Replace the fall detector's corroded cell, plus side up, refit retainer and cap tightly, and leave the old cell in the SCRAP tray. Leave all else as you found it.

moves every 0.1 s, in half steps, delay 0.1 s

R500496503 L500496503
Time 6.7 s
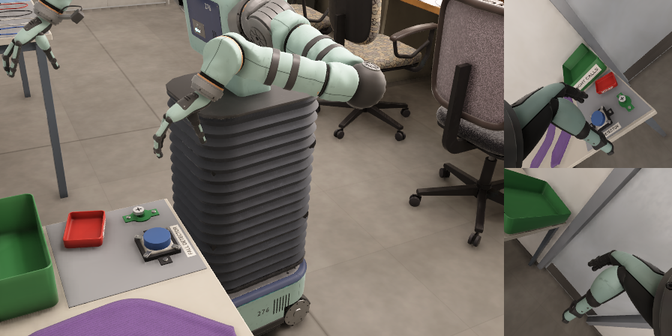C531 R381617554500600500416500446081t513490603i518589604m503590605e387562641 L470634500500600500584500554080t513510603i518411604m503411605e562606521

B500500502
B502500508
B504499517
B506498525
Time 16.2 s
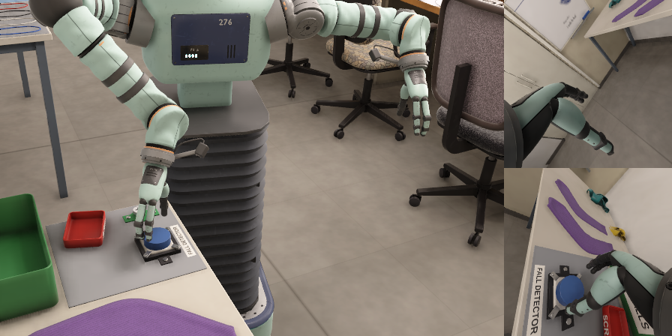C531 R459664474500600500456500410071t513498604i518582605m503581605e417568505 L594634537500600500479500598080t513510603i518411604m503411605e606606630

R503498503500554500500
R503496503499526499500
hold
hold
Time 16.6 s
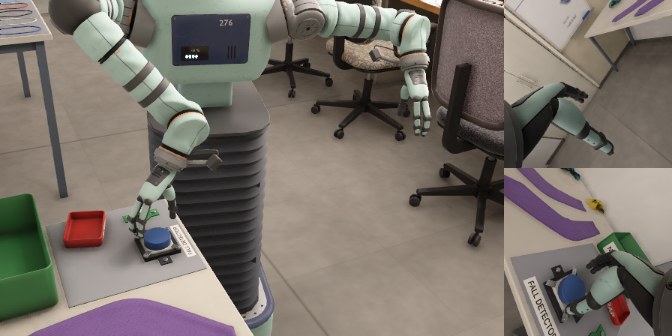C531 R460664475500600500434500424071t513498604i518582605m503581605e423569505 L594634537500600500479500598080t513510603i518411604m503411605e606606630

hold
R497508500t500505500i500494500m500495500
R497518500
R497526503t500505500i500494500m500495500
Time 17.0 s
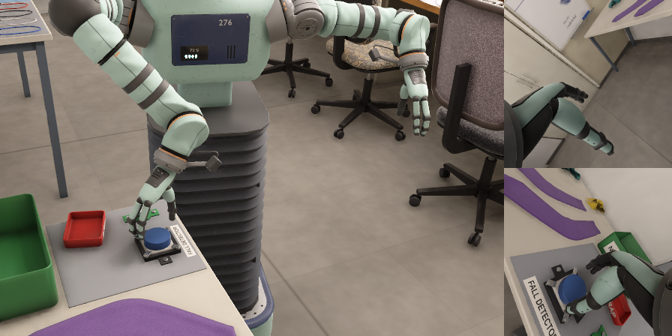C531 R460666474500600500435500424064t513501605i518577605m503577605e424570505 L594634537500600500479500598080t513510603i518411604m503411605e606606630

R497528503t500505500i500494500m500495500
R499520501t500505500i500493500m500495500
R499512501t500505500i500494500m500495500
R497506503t500505500i500494500m500495500
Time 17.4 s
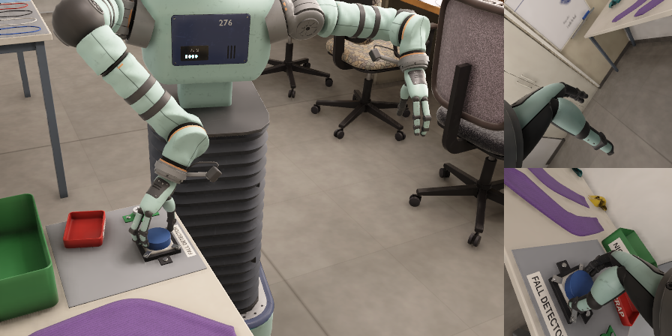C531 R460671475500600500435500424052t513506604i518570605m504572605e425574504 L594634537500600500479500598080t513510603i518411604m503411605e606606630

R496500502t500499500i500499500m500495500
Rm500495500
Rt500507500i499496500m500499500
Rt501523498i499487499m500495499
Rt502536492i499479496m500491497
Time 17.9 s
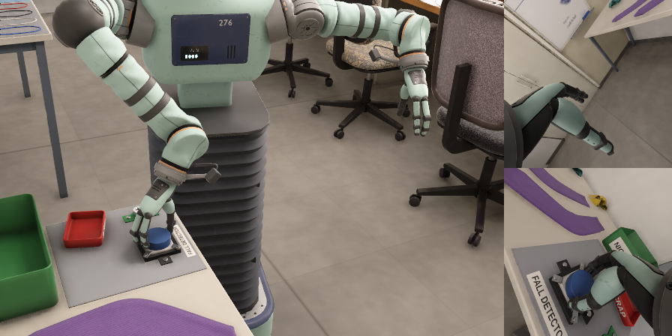C531 R460672475500600500435500424049t513506605i518568605m504568605e425574504 L594634537500600500479500598080t513510603i518411604m503411605e606606630

R499498501t502538490i499477495m500488497
R499498501500496500500t502538489i499475494m500487497
R496496502500476500500
R496496502501450499500
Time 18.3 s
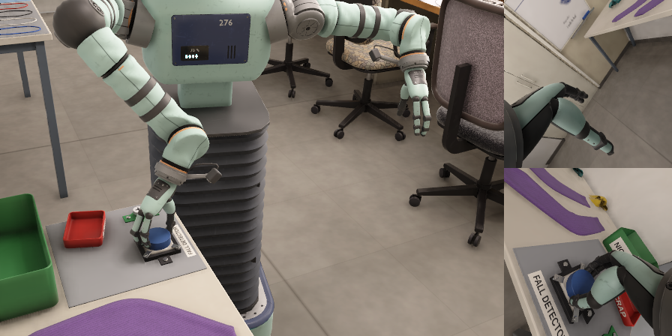C531 R460672475500600500438500422046t514509605i517568605m503568605e423574504 L594634537500600500479500598080t513510603i518411604m503411605e606606630

R499498501501418499500e416522499
R500498503500394500500
R497498503499384499500t497537489m502488497
R499498504500382497500e416498521
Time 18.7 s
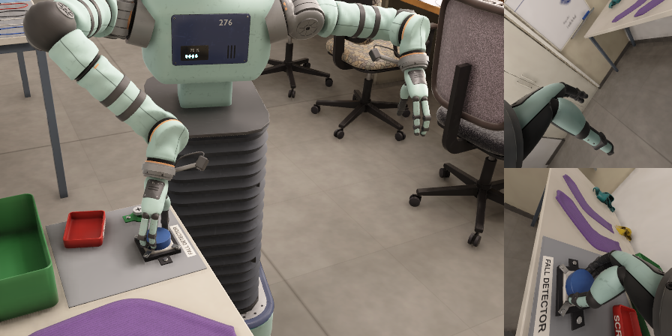C531 R460672475500600500499500400046t516509605i517568605m502567605e403577505 L594634537500600500479500598080t513510603i518411604m503411605e606606630

R499496504500382500500
R497498503500382500500
R496498502500382497500
R496496502500382497500
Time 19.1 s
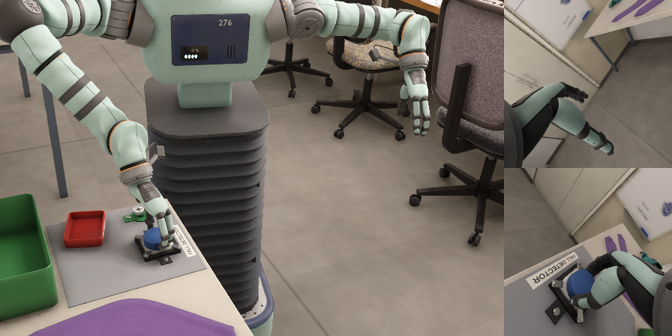C531 R460672476500600500577500437046t513509605i517567605m503568605e396573508 L594634537500600500479500598080t513510603i518411604m503411605e606606630

R496496502500382500500e553492486
R497496500500382500500e539524484
R496496502501382501500e528554482
R494496500500384503500e537564480
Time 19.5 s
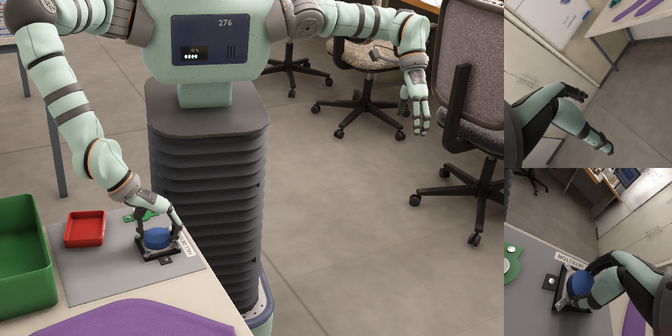C531 R460672476501600500598499522046t512509605i517567605m503568605e404577505 L594634537500600500479500598080t513510603i518411604m503411605e606606630

R494498500499384501500
R496498499499384501500
R497496497499384501500
R499498499500382500500e592538500
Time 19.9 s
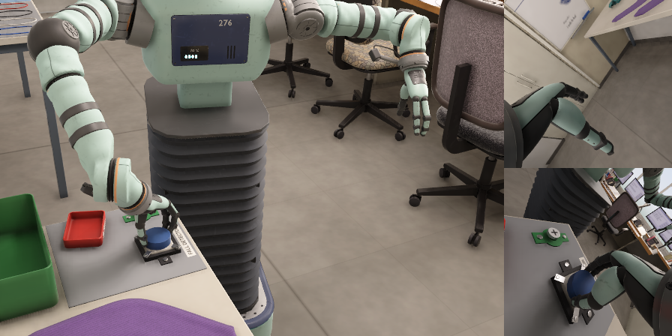C531 R459672476500600500544500590046t511509605i517567605m503568605e420586502 L594634537500600500479500598080t513510603i518411604m503411605e606606630

R499498499500382500500e582530505
R499496499499384501500e570514507
R500496500499384501500
R500498500499382501500
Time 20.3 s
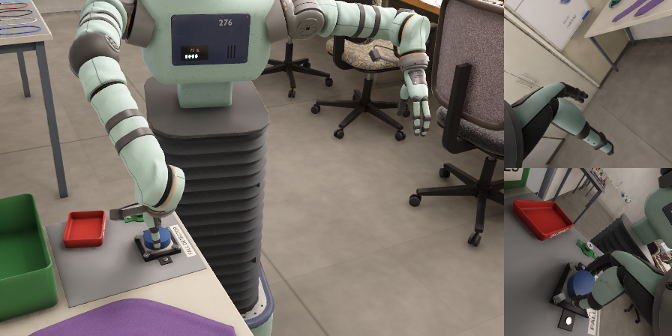C531 R459672475501600500458500591046t510509604i517567605m503568605e435589503 L594634537500600500479500598080t513510603i518411604m503411605e606606630

R500496500499382501500
R499496501497382500500t505537489
R500496503499382499500
R500496503500384500500e492454506
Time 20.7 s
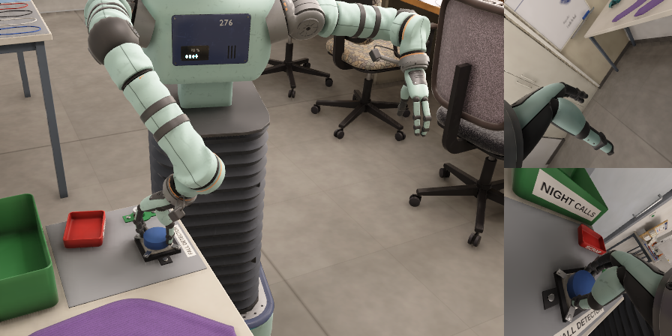C531 R459671474500600500403500523046t511509605i517567605m503568605e440578505 L594634537500600500479500598080t513510603i518411604m503411605e606606630

R499496501500384500500e477464501
R499496501500382500500
R497496503500382500500e452468499
R499496504501388499500
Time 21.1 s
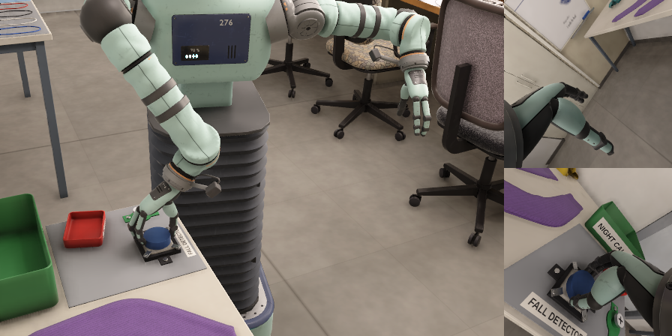C531 R460671474499600500421499439046t513508605i517566605m503567605e432570506 L594634537500600500479500598080t513510603i518411604m503411605e606606630

R499498504501408499500
R499496504500434500500
R497496503500464500500
hold
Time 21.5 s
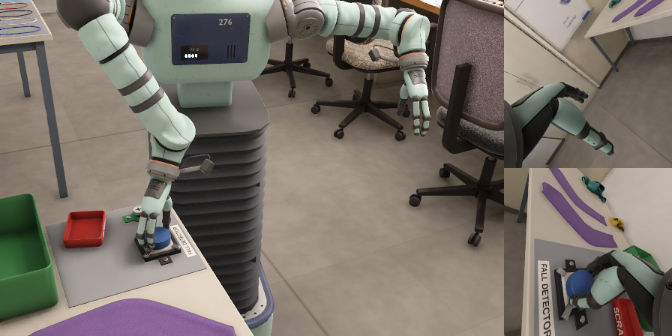C531 R460671475499600500471500404046t514509605i517567605m503567605e426566506 L594634537500600500479500598080t513510603i518411604m503411605e606606630

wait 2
Rt500529493i500482496m500491498
R497494503t500510499i500494499m500497499
Rt500499500i500501500m500501500
R497492503500504497500t500499500m500501500
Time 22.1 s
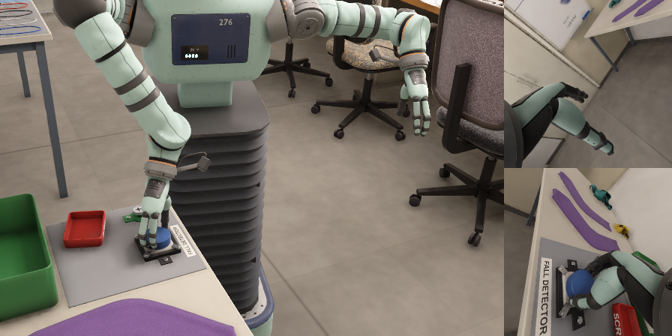C531 R460671475499600500473500404048t514508604i518568605m503568605e425566506 L594634537500600500479500598080t513510603i518411604m503411605e606606630

R496488502500524497500t500498500i499501500m500501500
R497488500500550500500t500498500i499501500m500502500
R497490500500580500500t500495500i500505500m500505500
R497494500500602500500t499493500i500509500m500509500
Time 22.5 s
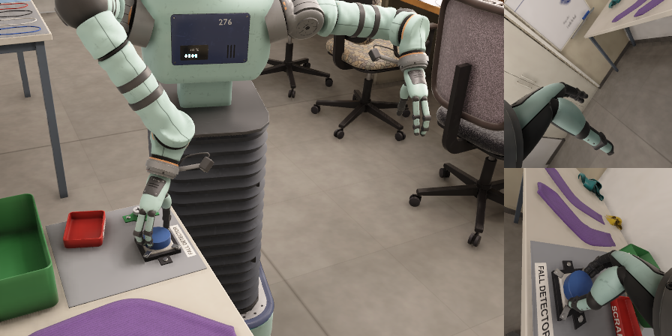C531 R460670475500600500447500415053t514505604i517570605m503570605e429567506 L594634537500600500479500598080t513510603i518411604m503411605e606606630

R497496500500610500500t499496500i500507500m500506500
R496498502500612500500t499499500i500503500
R496498502500612500500t499501500
R494498503500610500500
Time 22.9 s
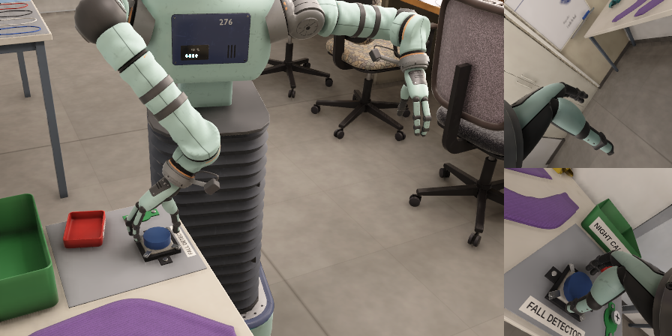C531 R459669474500600500401500484065t513500605i517577605m503577605e436577505 L594634537500600500479500598080t513510603i518411604m503411605e606606630

R496498504500610500500t500501500
R497498503500612500500t500501500
R496496502501612499500
R494496503501610499500
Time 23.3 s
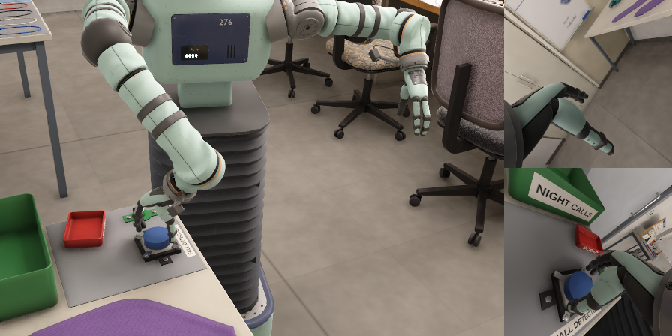C531 R459669475500600500424500565064t513501605i517577605m503577605e434587503 L594634537500600500479500598080t513510603i518411604m503411605e606606630

R496498504500610500500
R496498504500610500500
R496498504499612499500
R496498504499612499500
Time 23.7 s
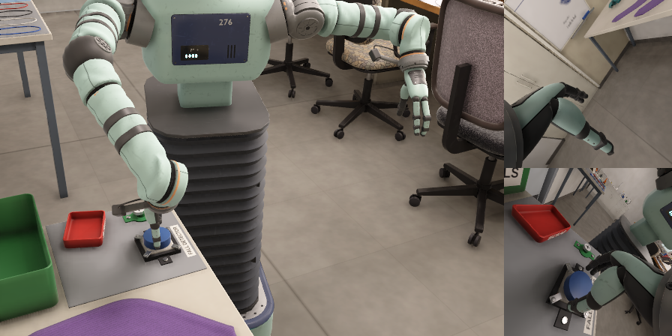C531 R459669475500600500500500600063t513501605i517577605m503577605e420592502 L594634537500600500479500598080t513510603i518411604m503411605e606606630

R497498503499610499500
R497498503499612499500
R500496503499612499500
R500496503499612499500
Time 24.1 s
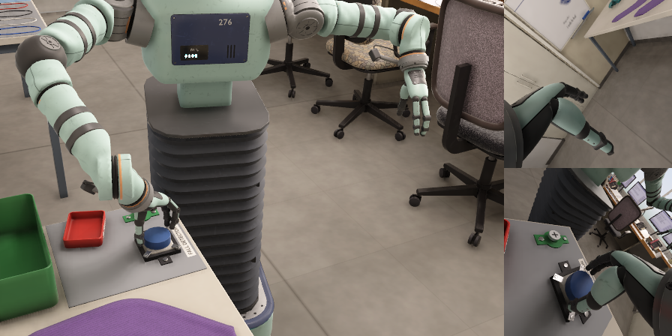C531 R459670475499600500576501565063t513501605i517577605m503577605e397592506 L594634537500600500479500598080t513510603i518411604m503411605e606606630

R502496504499612499500
R503496503497610497500
R506496503497598497500
R509496508500582497500
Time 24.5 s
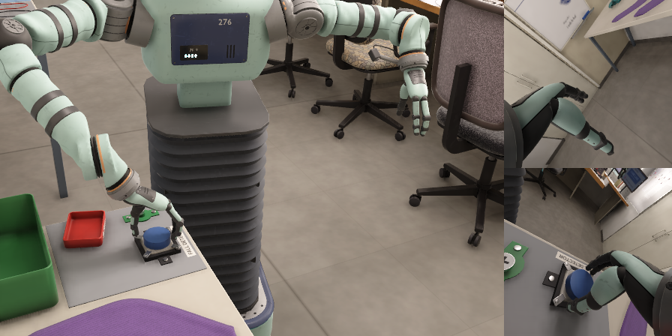C531 R459670475499600501599501486063t513501605i517577605m503577605e389580509 L594634537500600500479500598080t513510603i518411604m503411605e606606630

R506494505500574497500e628382488 Le501498499
R499492499499566499500e610420495
R494494495497558503500e559466500
R496498502499552501500e535484500
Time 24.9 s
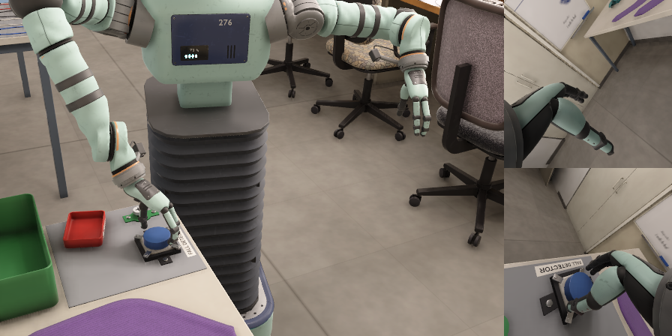C531 R461669475501600500578499437063t513501605i517577605m503577605e409562508 L594634537500600500479500598080t513510603i518411604m503411605e606605630

R494500503500554500500e534492499
R500496500500574500500e534502496
R501498499500598500500e525518490
R499500501501610501500e516538485
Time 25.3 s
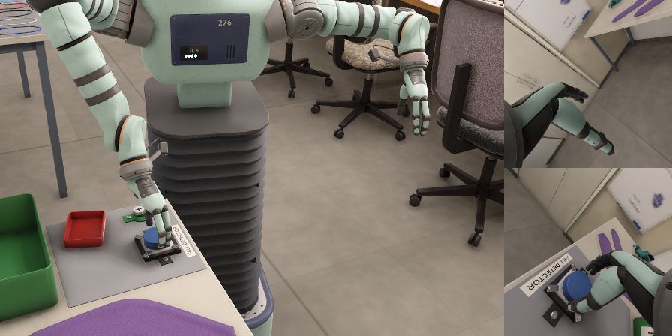C531 R460669474501600499536499407063t513501605i517577605m503577605e415563507 L594634537500600500479500598080t513510603i518411604m503411605e606605630

R497502503501612501500e510562480
R497506503500594500500e506564481
R497510503500568500500
R499506501500540500500e524520495
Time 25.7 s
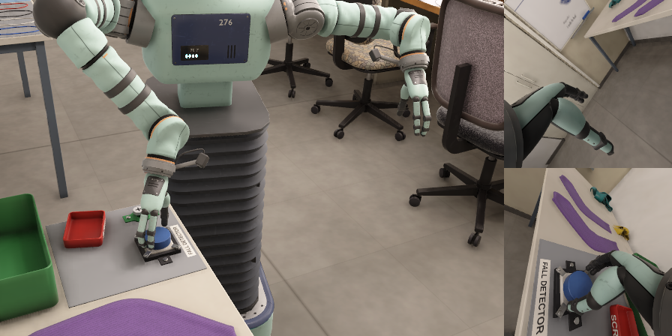C531 R460670475500600500462500407063t513501605i517577605m503577605e418573504 L594634537500600500479500598080t513510603i518411604m503411605e606605630

R500502503
hold
hold
hold
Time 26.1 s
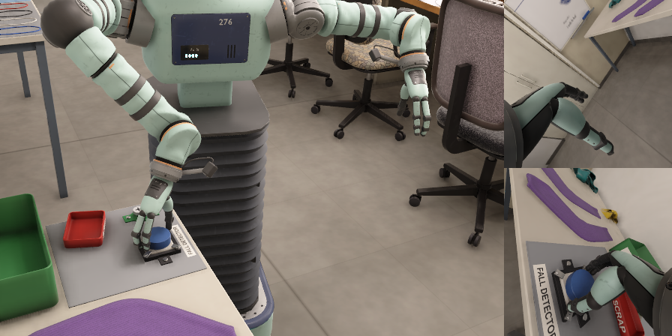C531 R460671475500600500452500412063t513501605i517577605m503577605e419575504 L594634537500600500479500598080t513510603i518411604m503411605e606605630

Rt500502500i500499500m500498500
Rt500505500i500496500m500495500
hold
Rt500505500i500496500m500495500
Rt500505500i501496500m500495500
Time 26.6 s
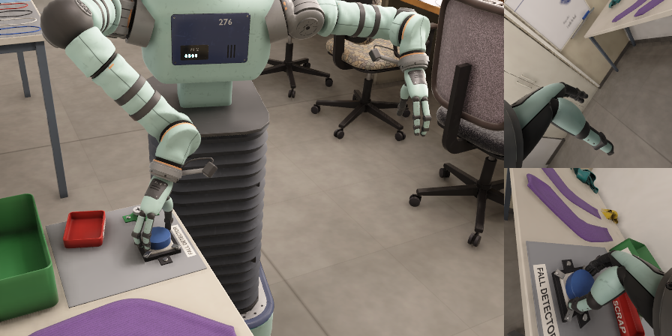C531 R460671475500600500452500412056t513505605i517574605m503573605e419575504 L594634537500600500479500598080t513510603i518411604m503411605e606605630

Ri501496500m500495500
Rt500499500i500495500m500495500
Ri500495500m501500500
Rt500502500i500499500m500499500
Rt500513499i500495499m500497499
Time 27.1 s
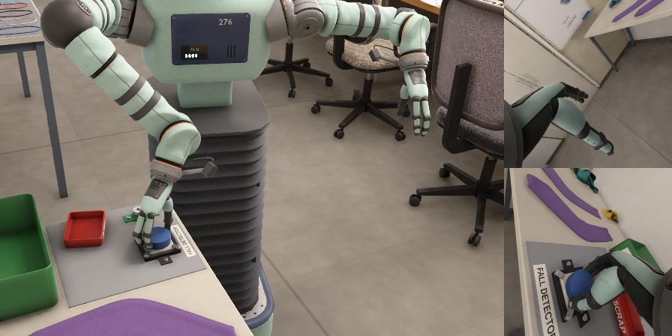C531 R460671475500600500452500412051t513506604i518569605m503569605e419575504 L594634537500600500479500598080t513510603i518411604m503411605e606605630

Rt501522498i499490499m500493499
Rt501525496i499486498m500492498
Rm500492498
R499496501500480500500t502525496i500484498m500490498
R499498501500456500500e452514499
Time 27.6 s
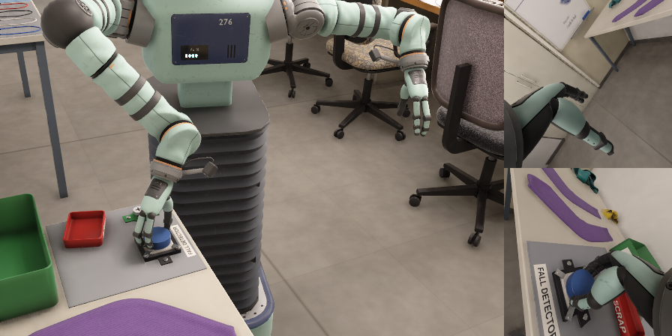C531 R460671475500600500458500409047t513509605i518568605m503568605e418575504 L594634537500600500479500598080t513510603i518411604m503411605e606605630

R497498503501428499500m501490498
R497496503501402499500
R499496504499390499500
R499498504499386499500
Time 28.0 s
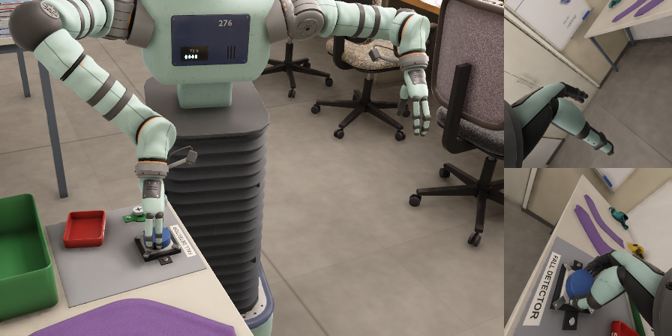C531 R460671475500600500524500403047t513508605i519568605m503568605e400577506 L594634537500600500479500598080t513510603i518411604m503411605e606606630

R499498504501386499500e463476517
R497498506501386499500
R497496503500386500500
R497496503500386500500e551484489
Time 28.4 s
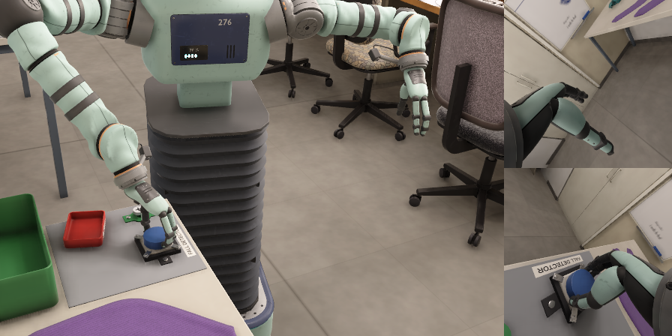C531 R460671475500600500590500456047t513509605i519568605m503568605e398571508 L594634537500600500479500598080t513510603i518411604m503411605e606606630

R497496503501386499500 Le500504494
R496496504500386500500e529540483
R494496503500388500500e521560484
R493498502500390503500
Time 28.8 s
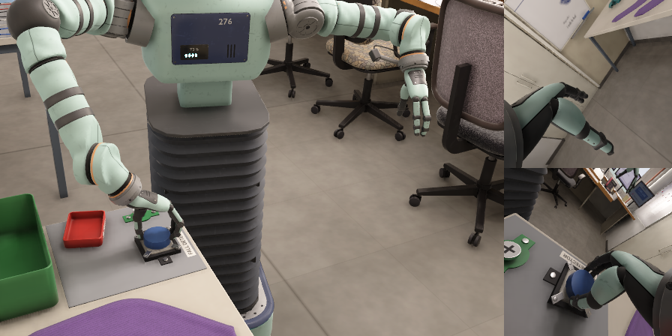C531 R460671476501600500591499541047t513508605i519567606m503567605e405578505 L594634537500600500479500598080t513510603i518411604m503411605e606606630

R493498502500388503500
R494498500500388500500e580550487
R494498500500388500500
R494498500499388501500e585532499
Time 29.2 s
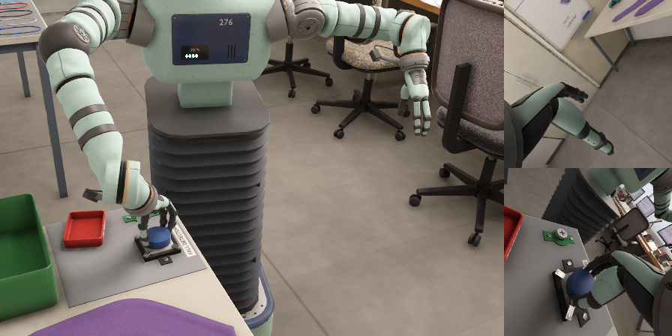C531 R459671475501600500528500596047t512509605i519568606m503568605e422587502 L594634537500600500479500598080t513510603i518411604m503411605e606606630

R497498500499388501500e574524505
R497498500499388501500
R497498500499388501500
R496498499500386500500e534482507
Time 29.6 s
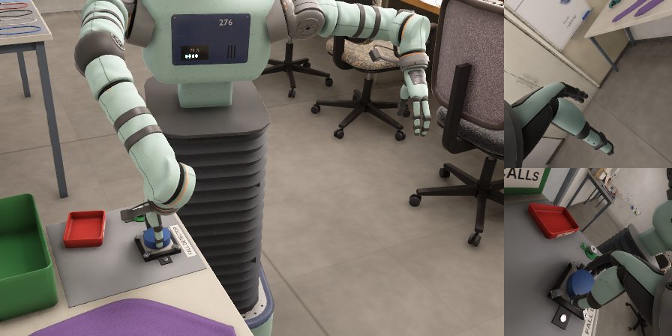C531 R459671475500600500445500584047t513509605i519568606m503568605e436588504 L594634537500600500479500598080t513510603i518411604m503411605e606606630

R497498500500388500500
R497496500499388501500
R497496500499388501500
R499496499500388500500
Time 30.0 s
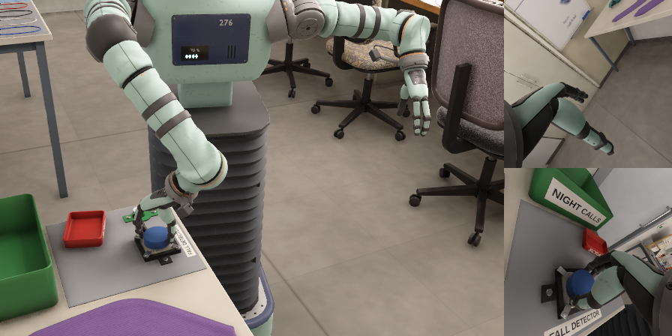C531 R459671475500600500401500512047t513509605i519567606m503568605e439579505 L594634537500600500479500598080t513510603i518411604m503411605e606606630

R499496499500388500500
R497494500500390500500e470460503
R499490501500390497500e452466499
R500490500500392497500e452466502
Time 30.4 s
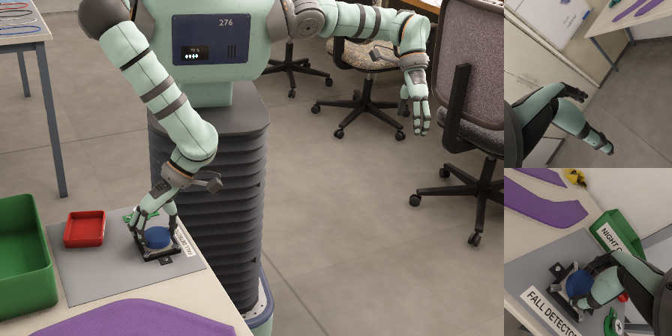C531 R460671474500600500427500432046t514508605i519567606m503567605e432569506 L594634537500600500479500598080t513510603i518411604m503411605e606606630

R500490503500408500500
R499492504500432500500
R499496504500462500500
hold
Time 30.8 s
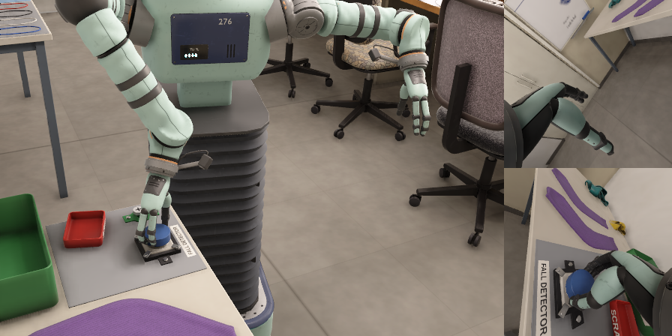C531 R460669475499600500472500404046t514508605i519567606m503567605e426564507 L594634537500600500479500598080t513510603i518411604m503411605e606606630

R499498499500498497500
hold
hold
R494480500500504500500
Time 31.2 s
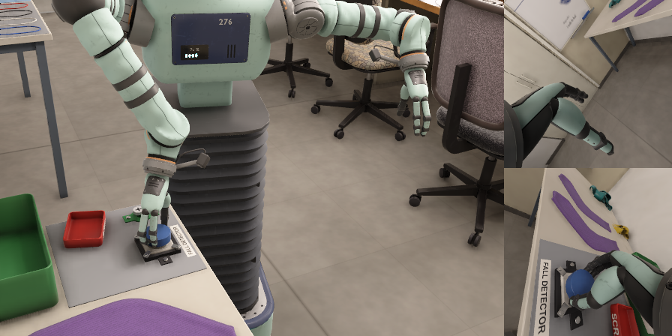C531 R460670475500600500473500404046t514508605i519567606m503567605e425564507 L594634537500600500479500598080t513510603i518411604m503411605e606606630

R488468495500506500500e480488504
R474474481500510500500e460502499
R452488467500514500500e456508498
R439496454500518500500e445520495
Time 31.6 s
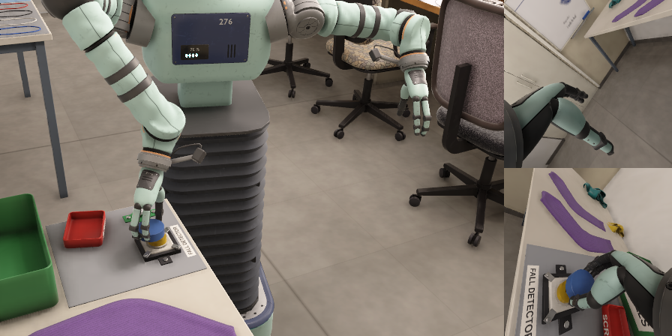C531 R454665471500600500466500406046t514508605i519567606m503567605e418563507 L594634537500600500479500598080t513510603i518411604m503411605e606606630

R433498449500520500500e449522496
R442508460499518501500e470522497
R462518473497512500500t501525495i498485497m502491498e490526493
R480530487499506499500
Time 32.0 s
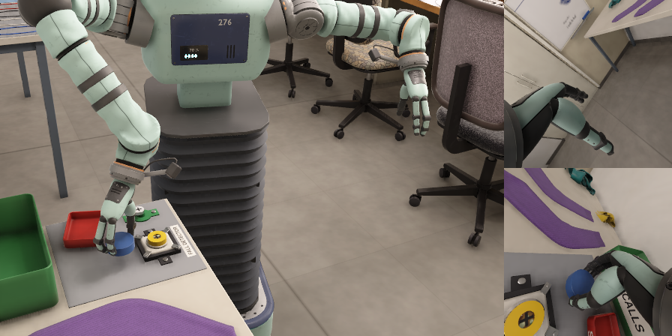C531 R443667461500600500455500411047t514508605i519567606m503567605e410568506 L594634537500600500479500598080t513510603i518411604m503411605e606606630

R493538499500504500500
R499532501
R499520501
hold
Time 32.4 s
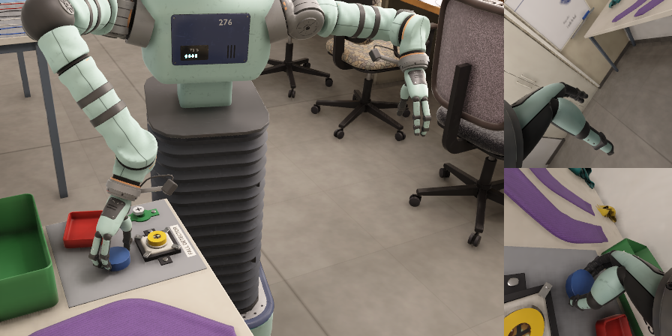C531 R442675461500600500453500412047t514508604i518567605m504567605e411574504 L594634537500600500479500598080t513510603i518411604m503411605e606606630

R499498501
R499498501
hold
Rt500519498i498489499m501493499
Rt500506500i499496500m500498500
R499500501t500499500i500501500m500501500
Rt500499500m500501500
Rt500499500i500502500m500502500
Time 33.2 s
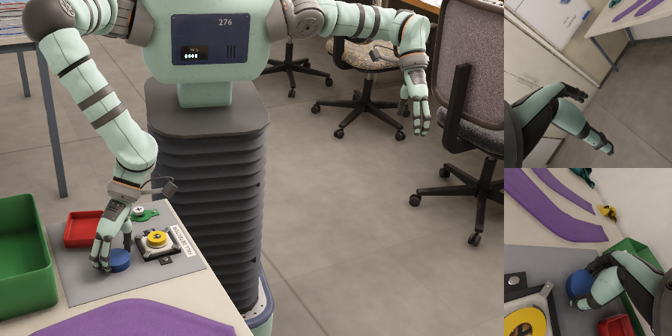C531 R442675461500600500453500412050t513506605i518569606m503569605e411574504 L594634537500600500479500598080t513510603i518411604m503411605e606606630

Rt500498500i500502500m500502500
R497494500t500496500i500506500m500506500
R497476500t500493500i500509500m500509500
R497462503t500495500
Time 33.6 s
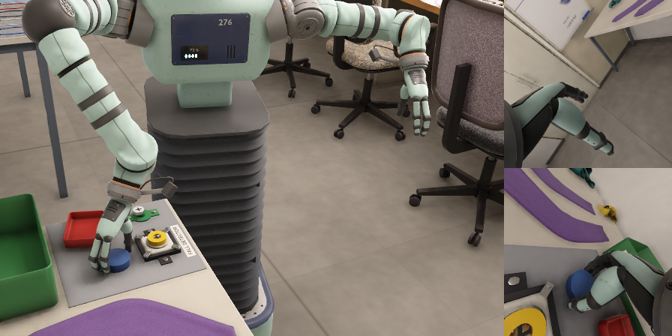C531 R442673460500600500453500412060t513502605i518575606m503575606e411572505 L594634537500600500479500598080t513510603i518411604m503411605e606606630

R497460503
R499464501t499500500e489484506
R499478501e489494503
Ri499500500
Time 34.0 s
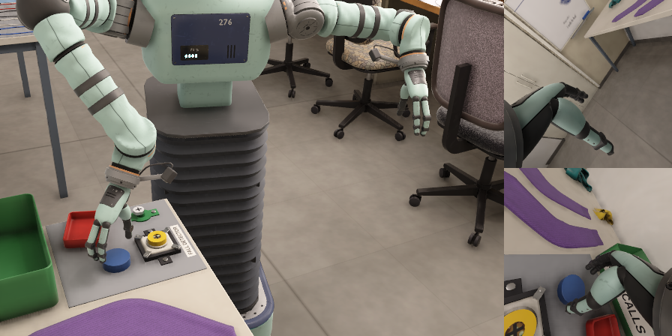C531 R442666461500600500453500412067t513499605i518579606m503579605e408568506 L594634537500600500479500598080t513510603i518411604m503411605e606607630

hold
hold
R497498503
Rt500499500i499502500m500495499
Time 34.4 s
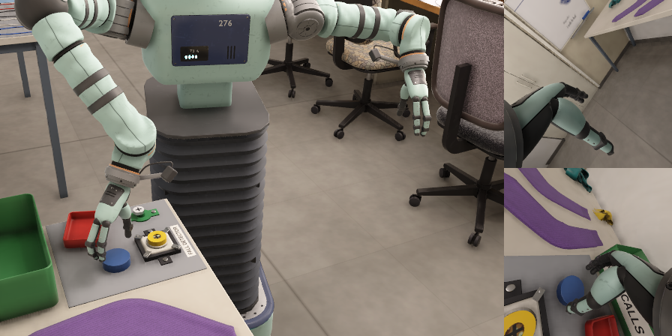C531 R442666461500600500453500412067t513500605i517579606m503579605e408568506 L594634537500600500479500598080t513510603i518411604m503411605e606607630

Rt500496500i498505500m500477492
Rt500492499i496508499m501465477
Rt500492499i496508499m502466466
Rt500494499m500481468
